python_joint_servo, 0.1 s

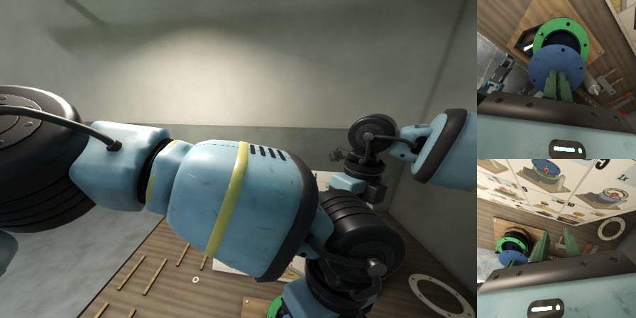R joints 145 43 -101 90 -72 96 26, 542 -255 192, 0 0 -100, 35 -94 0, 28. L joints 150 -8 -105 94 -59 71 113, 366 -117 119, -1 0 -100, 35 -94 0, 5. Torso joints 372. Base. Camera 220 0 465, 94 0 -34, 0 -100 0
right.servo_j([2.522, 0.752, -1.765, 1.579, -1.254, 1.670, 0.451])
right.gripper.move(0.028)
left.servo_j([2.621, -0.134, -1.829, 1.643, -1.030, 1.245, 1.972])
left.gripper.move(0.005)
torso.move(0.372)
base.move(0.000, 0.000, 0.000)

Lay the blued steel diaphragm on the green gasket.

left.servo_j([2.616, -0.126, -1.833, 1.638, -1.032, 1.249, 1.960])
left.gripper.move(0.000)
